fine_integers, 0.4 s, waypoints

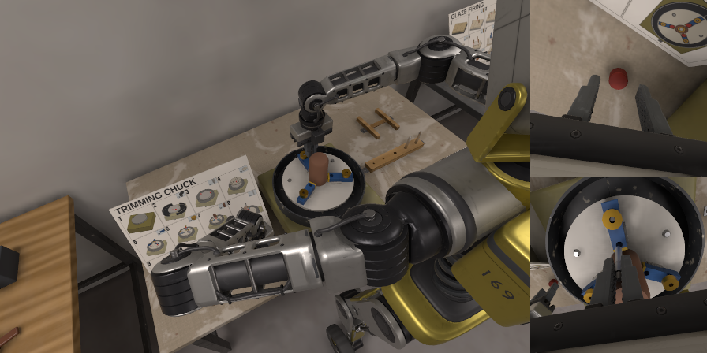R 441 88 236, 0 0 -100, 1 -100 0, 9. L 298 356 45, 0 0 -100, 27 -96 0, 46. Base. Camera -45 385 895, 57 -16 -80, -42 -90 -12
44115,8807,23636,-31384,-104,-69,853,29838,35579,4502,31128,4215,61,4572,0,0,0

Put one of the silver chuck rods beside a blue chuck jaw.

44222,8692,22606,-31383,-111,-66,45,29842,35576,4500,31128,4213,60,4572,21,0,0
